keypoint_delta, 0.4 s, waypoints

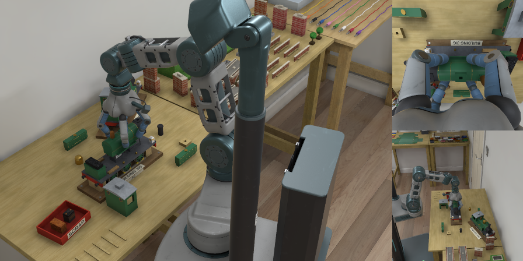R -222 991 1291, 0 100 0, -99 0 -13, 62, tips 0 -40 156, 40 0 157, 0 40 157, -40 0 157. Base. Camera 1121, 0 60 80, 100 1 0

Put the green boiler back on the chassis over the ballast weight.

R500509500486500497515500501t500511497i482500494m500483495r517500494 B500500500
